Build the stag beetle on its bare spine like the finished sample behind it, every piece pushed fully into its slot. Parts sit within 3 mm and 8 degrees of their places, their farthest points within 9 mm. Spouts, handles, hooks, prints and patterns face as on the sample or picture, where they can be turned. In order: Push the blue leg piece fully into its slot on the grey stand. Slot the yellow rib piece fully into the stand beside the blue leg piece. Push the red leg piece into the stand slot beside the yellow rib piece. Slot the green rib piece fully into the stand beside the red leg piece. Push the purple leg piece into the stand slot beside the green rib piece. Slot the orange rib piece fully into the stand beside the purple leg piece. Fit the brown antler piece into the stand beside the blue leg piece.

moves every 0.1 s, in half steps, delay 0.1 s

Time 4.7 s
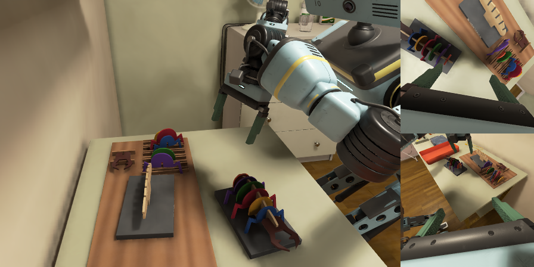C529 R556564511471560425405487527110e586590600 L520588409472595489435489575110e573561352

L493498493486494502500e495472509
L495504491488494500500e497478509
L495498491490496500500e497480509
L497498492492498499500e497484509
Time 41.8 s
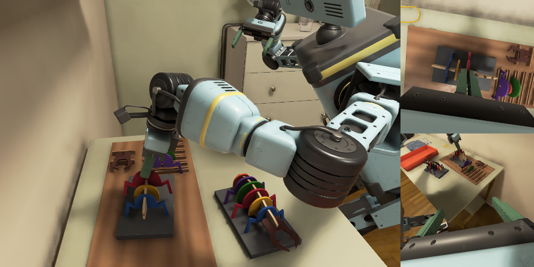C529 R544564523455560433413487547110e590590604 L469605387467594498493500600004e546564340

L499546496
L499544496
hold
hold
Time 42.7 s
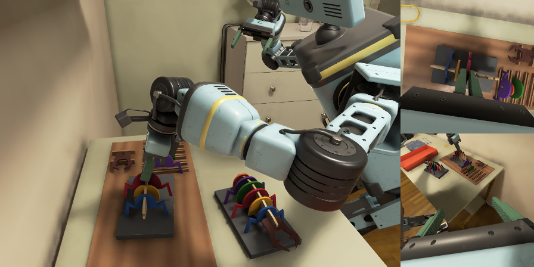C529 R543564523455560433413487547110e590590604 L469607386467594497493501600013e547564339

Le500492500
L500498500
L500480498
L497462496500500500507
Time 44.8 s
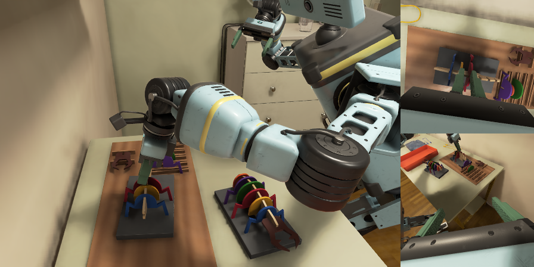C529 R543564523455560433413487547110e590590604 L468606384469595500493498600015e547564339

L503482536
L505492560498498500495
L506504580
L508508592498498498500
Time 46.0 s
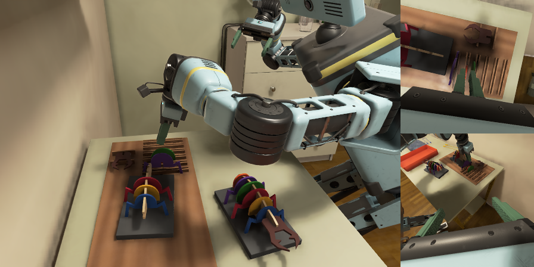C529 R543564523455560433413487547110e591590604 L473608431469595496489500599011e526561364

L502506512
L501502504
hold
hold
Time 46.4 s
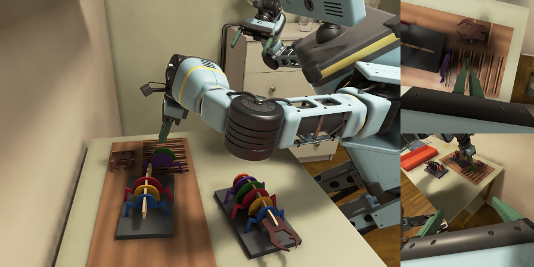C529 R543564523455560433413487547110e591590604 L473609434469595496489500599011e525562367

L498508498
L498520498
L498534500e500510498
L498542500e500510498
L498536500
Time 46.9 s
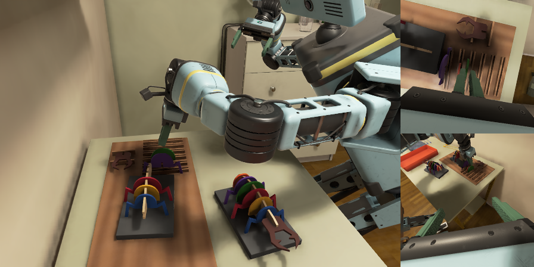C529 R543564523455560433413487547110e591590604 L473613434469595496489500599011e524563367

L500524500
L500514500
L500508500
hold
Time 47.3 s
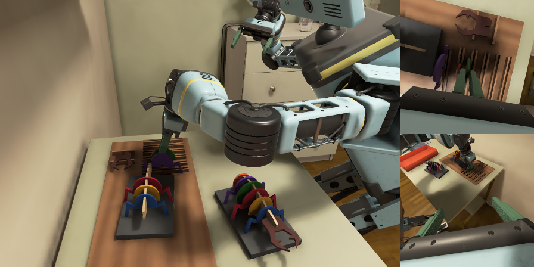C529 R543564523455560433413487547110e590590604 L473619434469595496489500599011e524565367

hold
L500498500500500500490
hold
L500500500
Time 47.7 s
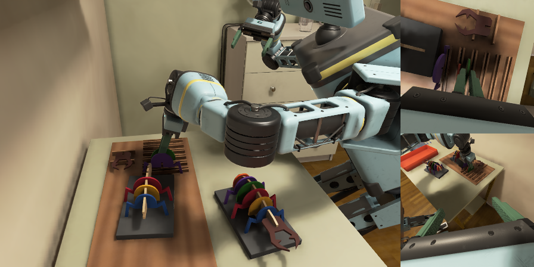C529 R543564523455560433413487547110e590590604 L473619434469595496489500599005e524565367

hold
hold
hold
L500486500
L500468500
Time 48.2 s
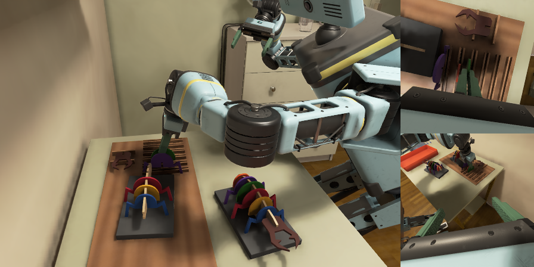C529 R543564523455560433413487547110e590590604 L473619434469595496489500599004e524565367

L499440496
L500420488
L499412466
L495418442498502500500
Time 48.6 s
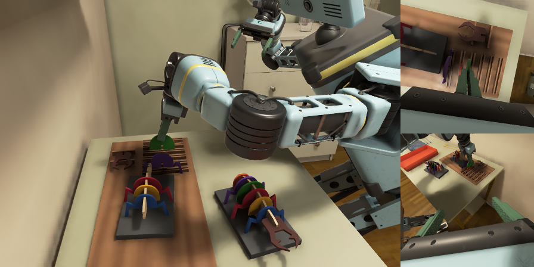C529 R543564523455560433413487547110e590590604 L472605433468595497490500599004e525561366

L494436420498504500500e535472452
L494454404
L492466396500502500500
L490476396500504500500
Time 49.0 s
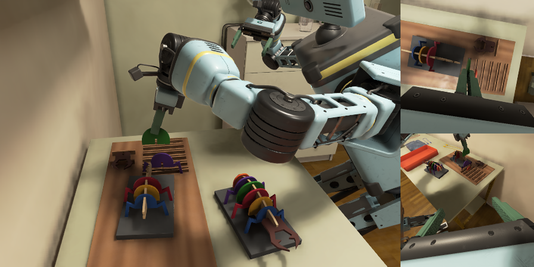C529 R543564523455560433413487547110e591590604 L470591411468595496492501600004e534556353

L492496404
L493518416
L496530446
L497528478
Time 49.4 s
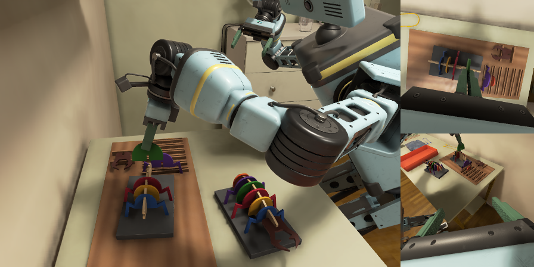C529 R543564523455560433413487547110e591590604 L469593394468595497493501600004e542559344

L499518496
hold
hold
hold
L498506500e502498498
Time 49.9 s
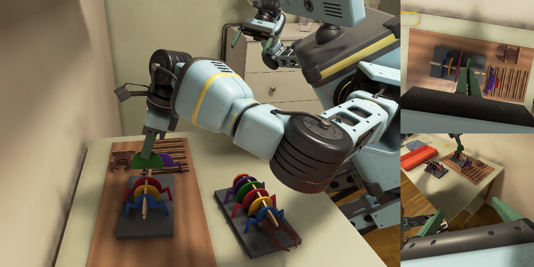C529 R543564523455560433413487547110e591590604 L469596393468595497493501600004e542560344

L498516498e503500495
L500532498502500498500e502506498
L502542498501500494500
L502536498
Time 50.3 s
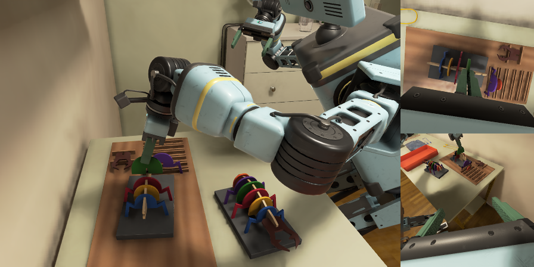C529 R543564523455560433413487547110e591590604 L468599393469595497493500600004e542560343

L502540498
L500534498
hold
hold
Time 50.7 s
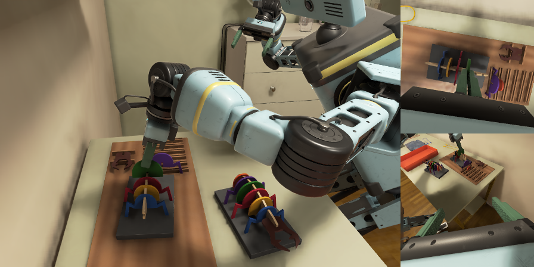C529 R543564523455560433413487547110e591590604 L468602393469595497493501600004e542561343

hold
L502524498
L502526498500500498500
L502532498
L502538498
L500540498
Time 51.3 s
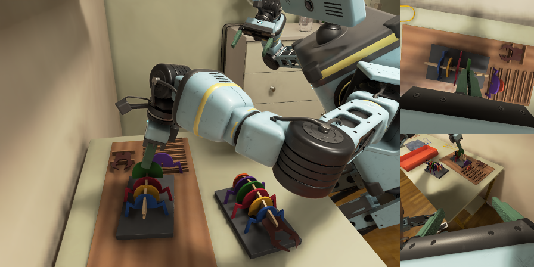C529 R543564523455560433413487547110e591590604 L469603393468595497493500600004e543562343

L500540498
hold
L502526498
hold
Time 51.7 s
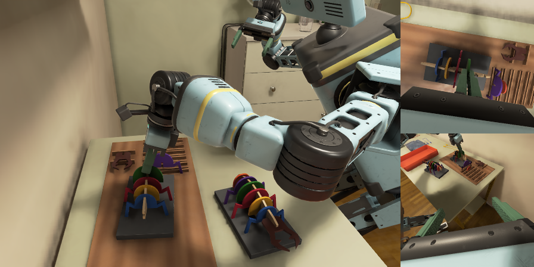C529 R543564523455560433413487547110e591590604 L468606393469595497493500600004e543563343

hold
L500514498500498498500
L500506498498498500510
L500504498498500500505
hold
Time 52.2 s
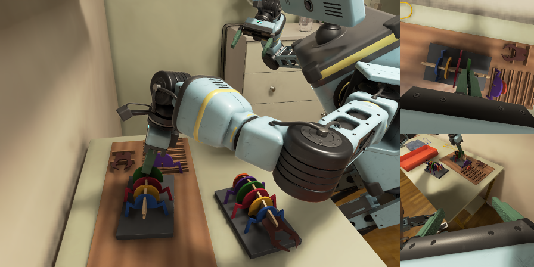C529 R543564523455560433413487547110e591590604 L469606393468595497492501600010e543563343

hold
L500496500
L498478502
L497460507500500500507
L494468513
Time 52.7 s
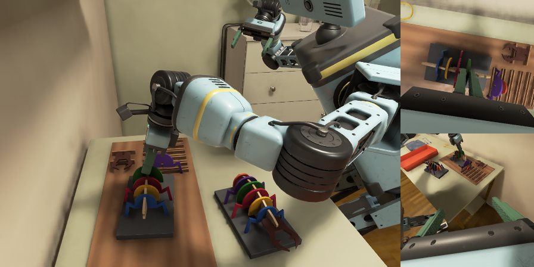C529 R543564523455560433413487547110e591590604 L468603393468595497493501600009e542562343

L489488520500502500500
L490506514
L497516505
L502520500
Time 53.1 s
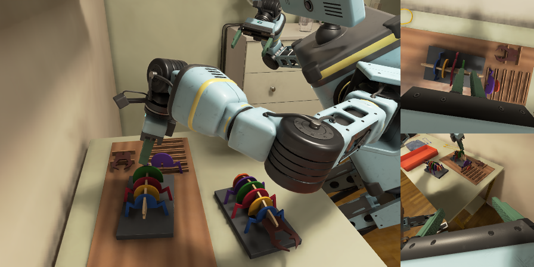C529 R543564523455560433413487547110e591590604 L467601396468595497493501600016e540561345

L502522500500500498500
L502532500e502502498
L502540500501500494500
L500544498
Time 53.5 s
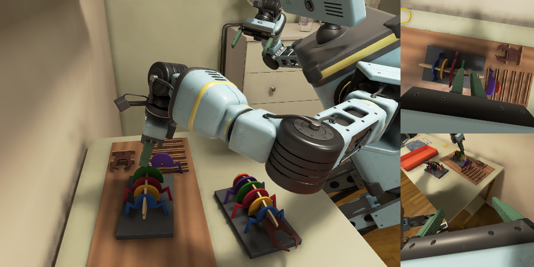C529 R543564523455560433413487547110e591590604 L467603396468595497493501600016e540562345

L500546498501500494500
hold
hold
L502534498
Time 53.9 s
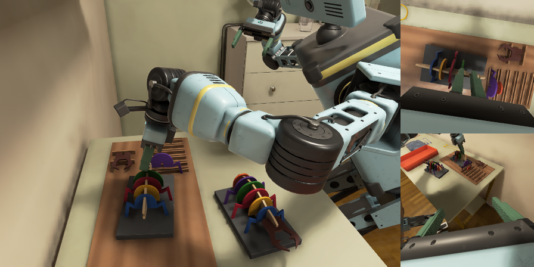C529 R544564523455560433413487547110e590590604 L467605396469595497493501600016e540562345

hold
L502530500
L500510500502500498500
L501486506500500500500
L506476525
L513476549500502502500
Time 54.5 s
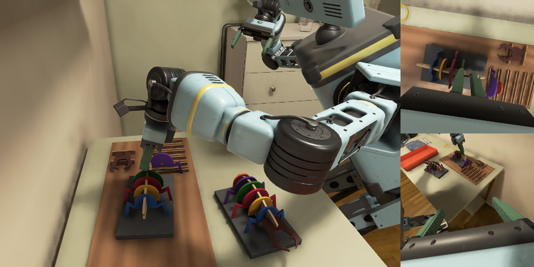C529 R543564523455560433413487547110e590590604 L467605397469595496493502600016e540562346

L520488568
L522498578500502500500e473486532
L519506572
L517510560
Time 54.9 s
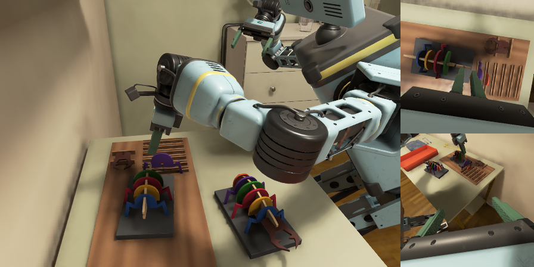C529 R543564523455560433413487547110e591590604 L471602410468595496495502600016e535560351

L512512541
L508508523
L503506510
hold
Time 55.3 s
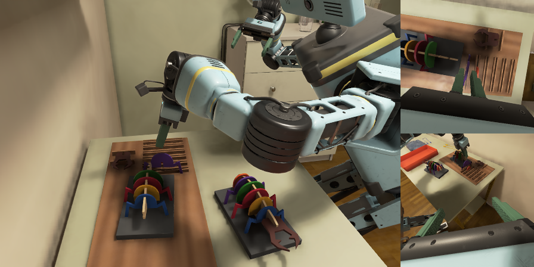C529 R543564523455560433413487547110e591590604 L474603419468595496495502600016e532560355

hold
hold
L500510500
L500520500
